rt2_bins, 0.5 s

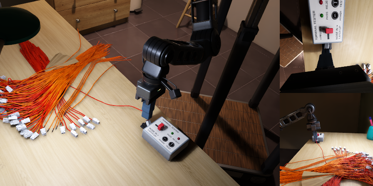R 387 588 43, 0 17 -99, 48 86 15, 1. Camera 388 1179 697, 4 -72 -69, -98 -15 10

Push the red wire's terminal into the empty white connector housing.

0 134 124 121 172 184 134 255
